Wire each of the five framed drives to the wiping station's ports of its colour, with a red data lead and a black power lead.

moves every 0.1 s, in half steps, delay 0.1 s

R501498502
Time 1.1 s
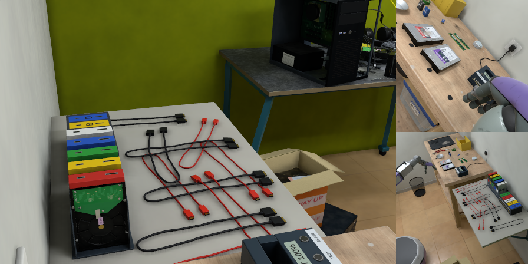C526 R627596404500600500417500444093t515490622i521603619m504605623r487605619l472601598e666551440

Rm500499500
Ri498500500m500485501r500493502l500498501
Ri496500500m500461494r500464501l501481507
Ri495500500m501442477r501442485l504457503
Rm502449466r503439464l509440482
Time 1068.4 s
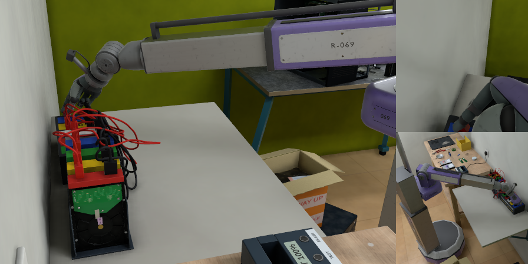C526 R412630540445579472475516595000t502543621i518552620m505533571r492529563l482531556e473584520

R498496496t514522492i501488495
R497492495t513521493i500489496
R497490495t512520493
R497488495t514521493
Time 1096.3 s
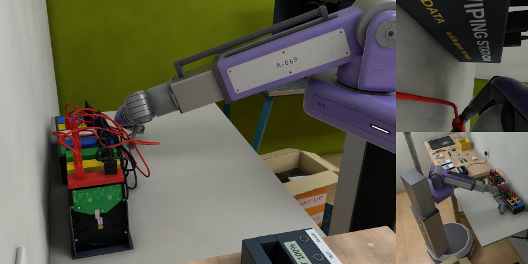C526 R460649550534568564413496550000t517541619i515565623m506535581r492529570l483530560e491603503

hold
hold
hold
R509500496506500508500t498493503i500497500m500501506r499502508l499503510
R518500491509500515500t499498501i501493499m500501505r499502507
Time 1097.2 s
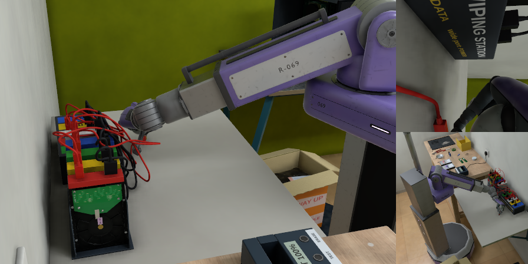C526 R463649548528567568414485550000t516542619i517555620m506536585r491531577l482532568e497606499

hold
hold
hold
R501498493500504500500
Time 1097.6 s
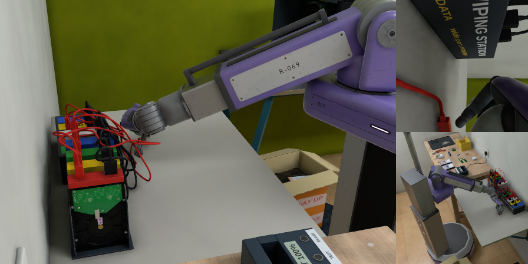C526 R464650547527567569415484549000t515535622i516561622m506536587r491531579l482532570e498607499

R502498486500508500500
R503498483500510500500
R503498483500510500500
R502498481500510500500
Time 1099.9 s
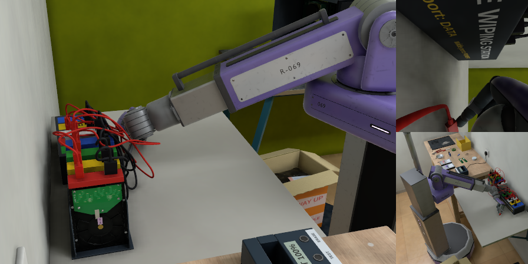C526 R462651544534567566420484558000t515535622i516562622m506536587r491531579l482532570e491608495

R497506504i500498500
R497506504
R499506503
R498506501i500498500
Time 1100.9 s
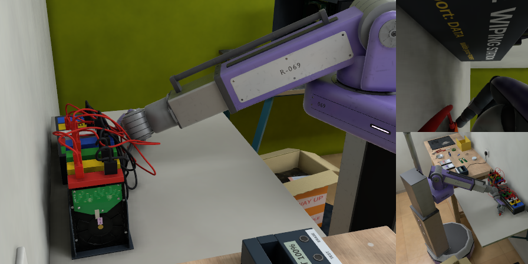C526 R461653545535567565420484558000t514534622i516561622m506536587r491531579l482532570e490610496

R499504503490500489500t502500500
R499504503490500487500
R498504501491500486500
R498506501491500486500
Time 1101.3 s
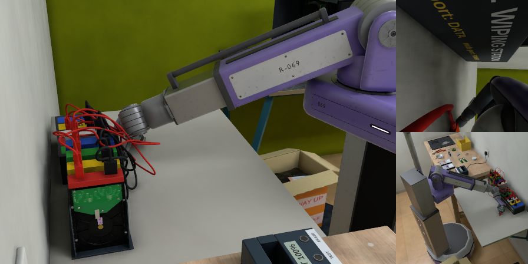C526 R461654545540568562420493559000t514534622i516562622m506536587r491531579l482532570e488608498

R498506501490500487500t503500501
R501506502490500489500
Rt504501501i500497500
Rt504501500
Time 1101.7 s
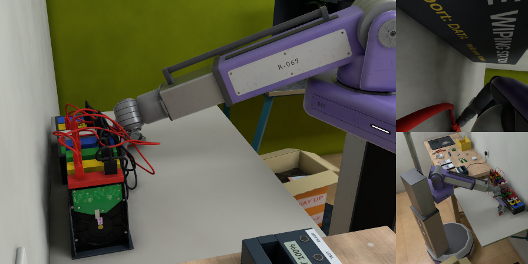C526 R461654545545568558419502559000t514534622i516562622m506536587r491531579l482532570e485606499

hold
Ri501496499
hold
Rt502507498i501494499m500500499r500500498
Rt502512496i502488497m500498496r500499496l501500497
Rt503517494i503484496l501499496
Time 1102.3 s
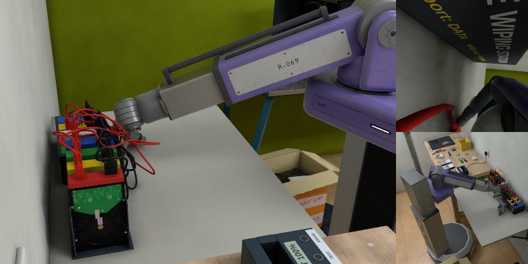C526 R461654545545568558419503559000t514534622i516562622m506536587r491531579l482532570e485606499

Rm500498496r500499496l502499496
Rt502513495m500498496r500499496l502499496
Rm500498496r500499496l501500496
R503502501t502514495m500499496r500499496l501499496
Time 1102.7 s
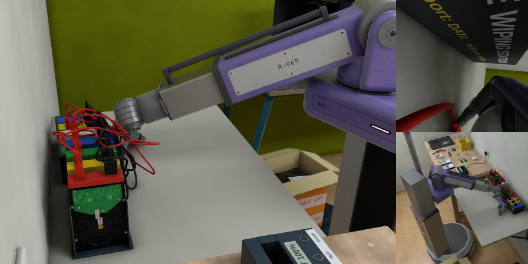C526 R461654545545568558419503559000t514536622i516561622m507534582r491530574l483531565e485606499

R503496501m500499496r500499496l501499496
R503486501m500499496r500499496
R502476499t503515494m500499496r500499496l500500498
R500466500t502511496i500491498m500499496r500499496
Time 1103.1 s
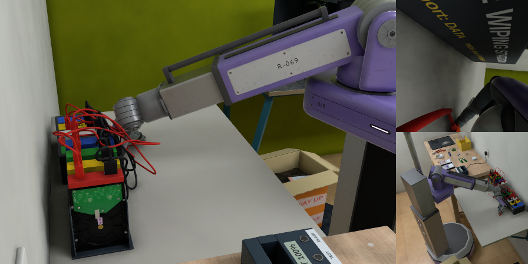C526 R461653545545568558419503559000t514535622i517560622m507533577r492529570l484530560e485605500

R500458500t502507498i499495499m500500496r500500496l500501499
R500460500t503508497l500501500
R502476499m500501499l500501501
Rr500501498
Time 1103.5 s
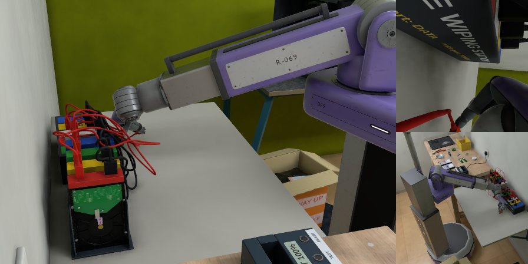C526 R461646545545568557419504559000t514534623i516560622m507532573r492528567l483530558e485599500

hold
hold
hold
R502468504487492501500t500509497i501494499m500500501l501500502
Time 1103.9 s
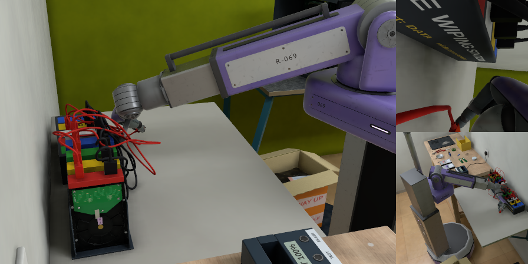C526 R461645545545568557419504559000t515535622i516560622m507533573r492529566l483531558e485598500

R504436509474484506500i501493499l501500501
R501408515458476509500t500510496i501492498m500500499r500500498
R494402520448470511500t501512496i501490498r500500497l501500500
R479404525442466514500t502514495i502488497m500500498l500500499
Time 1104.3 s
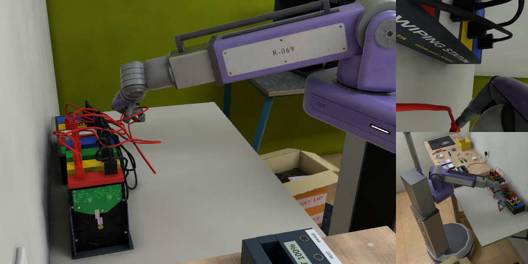C526 R461635546538578550414510551000t514535622i516560622m507533573r492529566l483531558e491585506

R467412529439466516500t502515494i502486496m500500498
R454424528441466515500t503517493i503485495
R445432528441464515500t503519492i503483494
R434442524439464516500
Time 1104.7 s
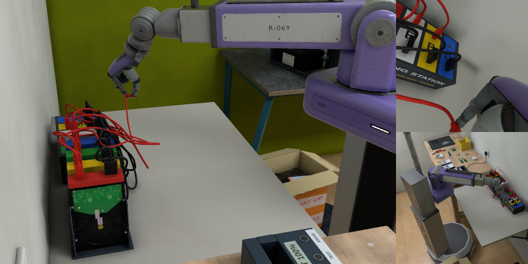C526 R456621550524594526405516528000t514535622i516560622m507533571r492529565l483531557e494564527

R425452520439464516500t503518493
R417466510438466514500
R410476502438466514500
R403494490438464514500
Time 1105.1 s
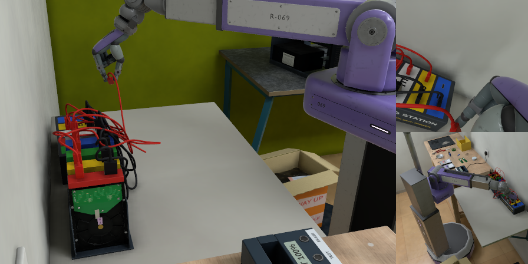C526 R440609553511598487401510495000t514536622i517560622m507533571r492529565l483531557e484557552

R401512478441466515500
R408540464450472510500
R421562455461480507500
R446576455478488504500
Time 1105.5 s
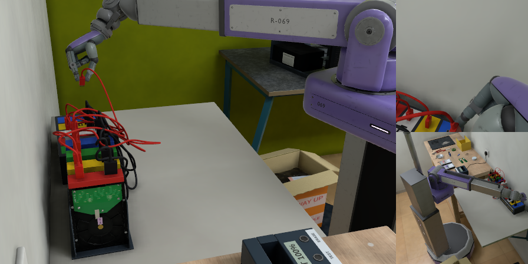C526 R421610548509588453404495472000t514536622i517560622m507533571r492529565l483531557e464567570

R469578466
R487566477
R496550486
R499530494t503515494i502486496m500500499r499500498l501500500
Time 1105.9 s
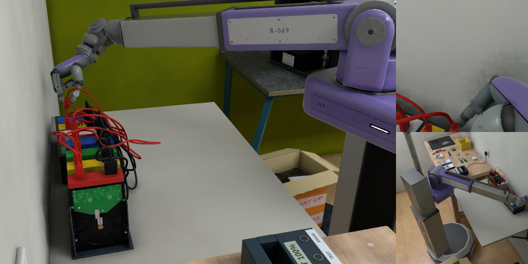C526 R414623542510583445406490467000t514536622i517560622m507533571r492529565l483531557e455583569

Rt503510497i501491498
Rt503508497i501493498
Ri501492498m500500501r500500499l501500501
Rt501508497
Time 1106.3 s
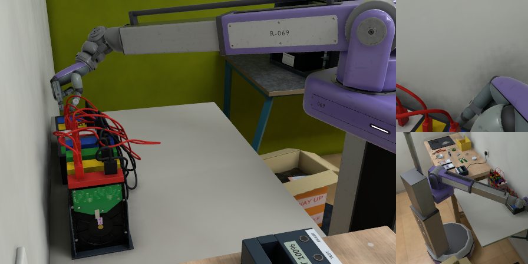C526 R413628541510583445406490467000t515536622i516561622m507533570r492529564l483531556e455587568

Rl501500502
hold
R501498497
hold
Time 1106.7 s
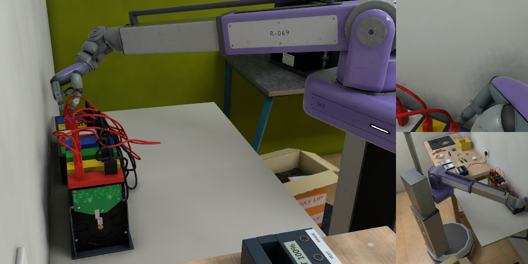C526 R413628541510583445406490467000t515535622i516561622m507533571r492529564l483531557e455586568

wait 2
R502500499494500496500
R502504499487500495500
R501506502483500492500
R503506501483500492500
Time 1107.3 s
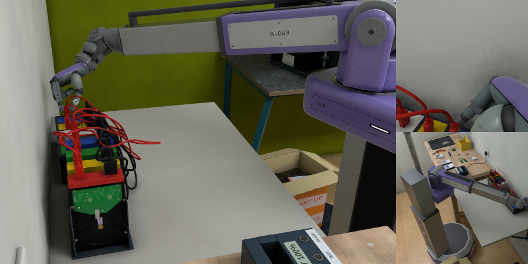C526 R413628540512581442406490468000t515535622i516561622m507533571r492529564l483531557e454588569

hold
hold
hold
hold
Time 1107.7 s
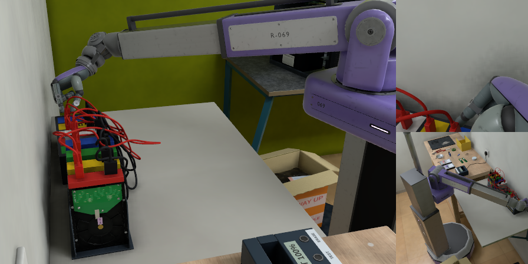C526 R413629541514576436405491469000t515535622i516561622m507533571r492529564l483531557e453591572

R497500499497502499500
hold
R497502499
R499504498
R501506497
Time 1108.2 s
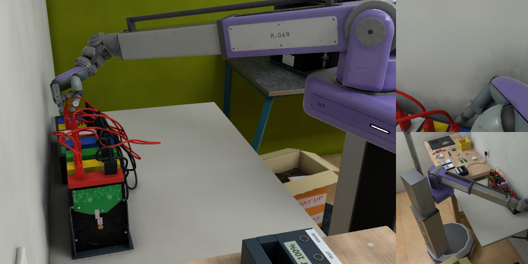C526 R413629541514575435405491469000t515535622i516561622m507533571r492529564l483531557e453592572

R502506499503500501500
R501504502512500503500
R500504504523502507500t501509497i501490497
R500502500529502511500t501511497i502488497l501500500
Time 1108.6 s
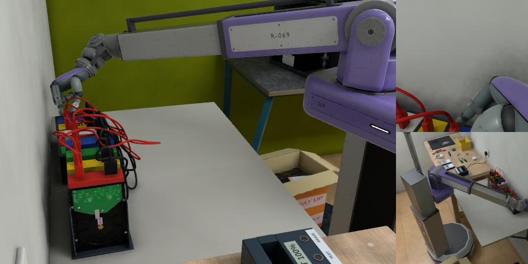C526 R413631541514575436405491469000t515535622i516561622m507533571r492529564l483531557e453592571

R503500496531502510500t501513495i502486496m500500499
R504500494533504509500t501516494i502485496
R504502494531504510500t501518493i502484495
R502502495521502508500t501519493i502483495
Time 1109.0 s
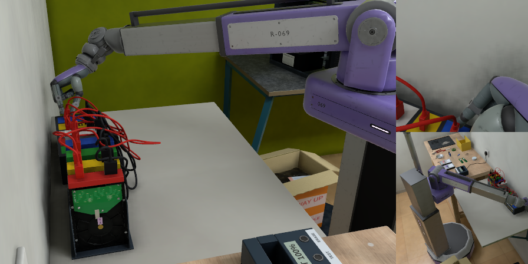C526 R412631541507588453405492469000t515535622i517559622m507533570r492529564l483531557e456586565

R500504496
Rt502519493
hold
Ri502486496
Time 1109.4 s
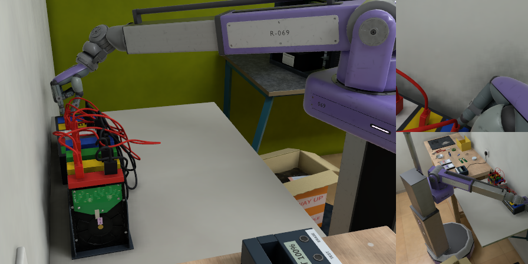C526 R413631541504592461405491469000t514533623i516557621m507533570r492529564l483531557e458584561

hold
hold
R500504500502500495500
R498504501501500488500
R496506500500500487500
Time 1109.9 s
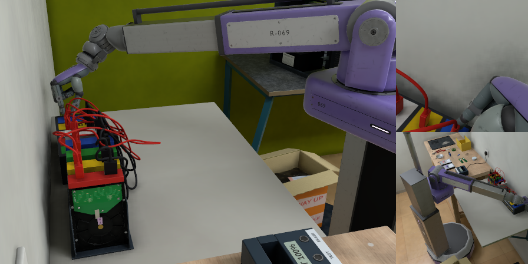C526 R413631541505592461405492469000t514533623i516557621m507533570r492529564l483531557e457584561

R496506500499500485500
R496506500500500487500
R495506498501500488500
hold
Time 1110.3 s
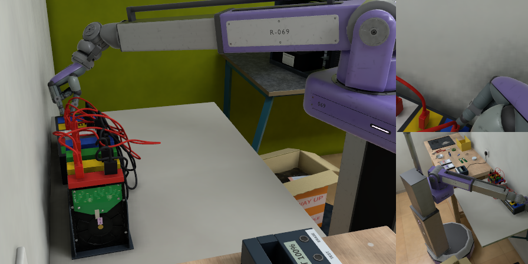C526 R412631541512591461405500469000t514533623i516557621m507533570r492529564l483531557e453582561

hold
hold
R503504501498500505500
R505504502496500511500
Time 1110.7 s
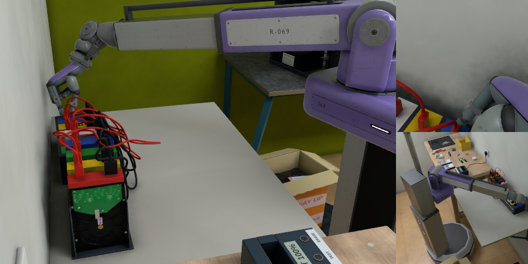C526 R412631541516591461405503469000t514533623i517557621m507533570r492529564l483531557e452582561

R507504501495500513500
R507504501497502512500t503521491i502487496
R507504501496502511500
R505502502497500508500
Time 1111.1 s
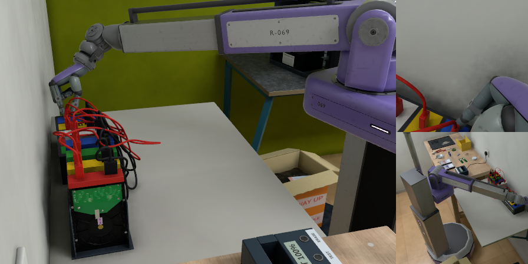C526 R412631541509591459405495470000t514533623i516557621m507533570r492529564l483531557e455584562

hold
R503502501
hold
hold
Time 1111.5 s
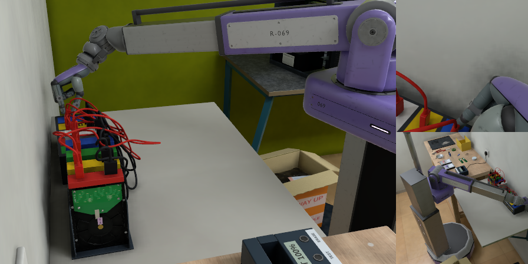C526 R413631541505590457405491470000t515533622i516557621m507533570r492529564l483531557e457585563

hold
R500502500503500496500
R497502499505500491500
R497502499505500487500
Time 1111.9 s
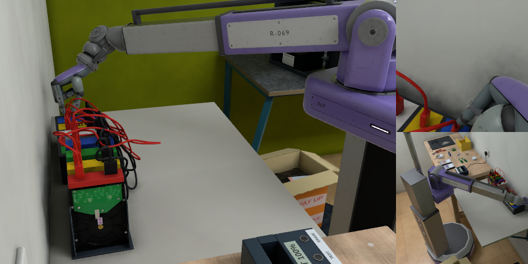C526 R413631541507590458405493470000t515533622i516557621m507533570r492529564l483531557e457585563

R497504499505500487500
R497504499506500489500
R497504499505500491500
R497506499504500494500
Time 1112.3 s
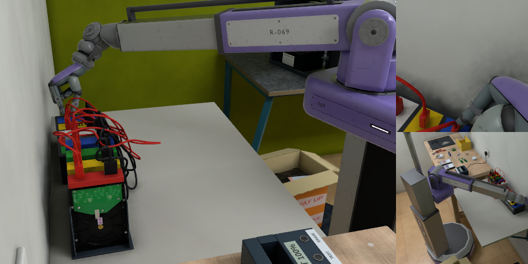C526 R412631541513591460405500470000t514533622i516557621m507533570r492529564l483531557e453583562

hold
hold
R502506499
hold
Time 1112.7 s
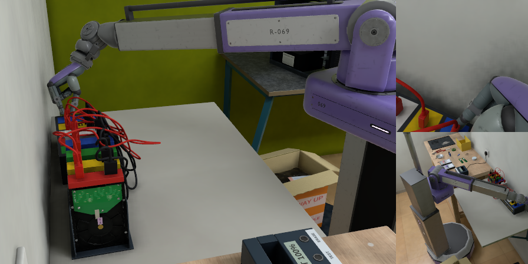C526 R412631541515591461405503470000t515533622i516557621m507533570r492529564l483531557e452582561

R502506499500502500500
R504506498498508501500
R504506500499510503500
R504506500500512504500
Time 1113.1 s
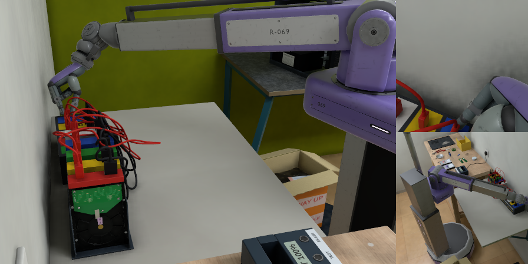C526 R412631541514591460404502473000t515533622i516557621m507533570r492529564l483531557e453582561

R502506499501504502500
R499506498501494497500
R496506497503486492500
R495506498504480489500
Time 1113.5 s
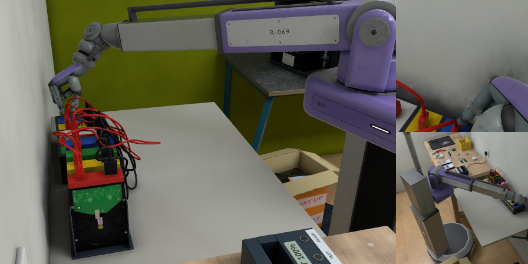C526 R412631541513591460404502473000t515533622i516557621m507533570r492529564l483531557e454582561

R497506499503484492500
R500506500501496497500
R504506498499506503500
R504506498500508504500
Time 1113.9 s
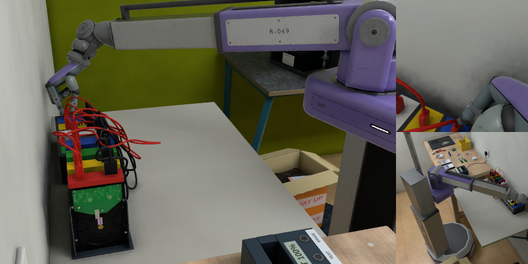C526 R412631541519591462406506467000t515533622i516557621m507533570r492529564l483531557e449581562

R504506498500506504500
hold
hold
hold
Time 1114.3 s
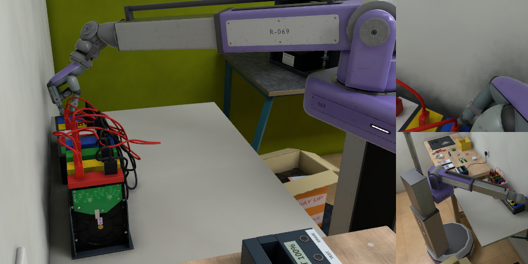C526 R412631541516591461405503470000t515533622i516557621m507533570r492529564l483531557e452582561

hold
R500506500
R499504498
R499502498
R498502496
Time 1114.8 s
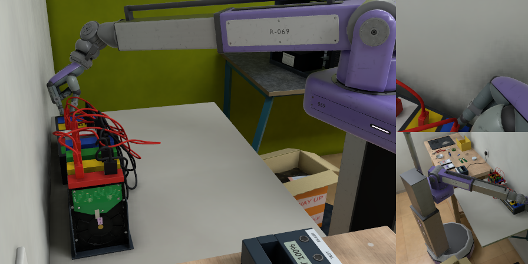C526 R412631541516591461405503470000t515533622i516557621m507533570r492529564l483531557e452582561

hold
hold
hold
R502504499
R504504500t502522491i502488496
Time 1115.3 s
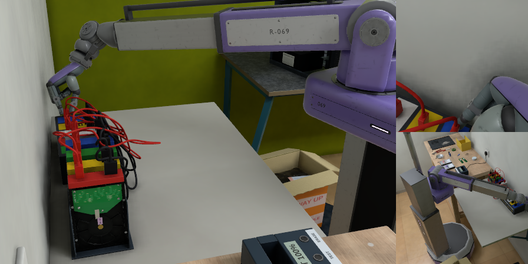C526 R412630541516591461405504470000t515533622i516557621m507533570r492529564l483531557e452582561

R505504502
R505502502
R505502502i503484495
hold
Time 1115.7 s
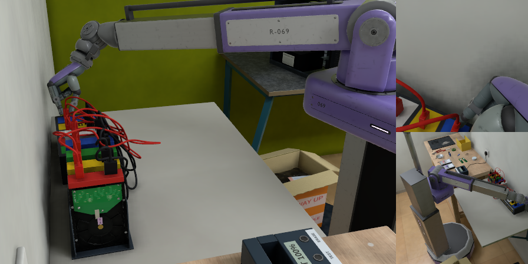C526 R412630541516591461405503470000t515536621i516560622m507533570r492529564l483531557e452582561

Rt502518493
hold
hold
R502504499500508500500
